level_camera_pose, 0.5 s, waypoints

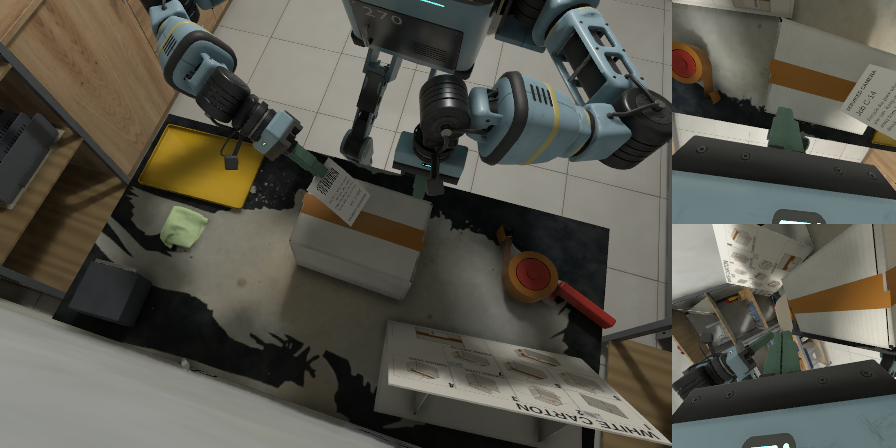R -44 676 398, 76 50 -42, -40 86 30, 0. L 141 704 369, -2 99 -11, -95 2 32, 0. Base. Camera 1727, -2 92 40, 100 2 0
R489669349576550458460586530000 L535676342498599489405502532000 B500500500

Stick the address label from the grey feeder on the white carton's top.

R505686356585542470460591514000
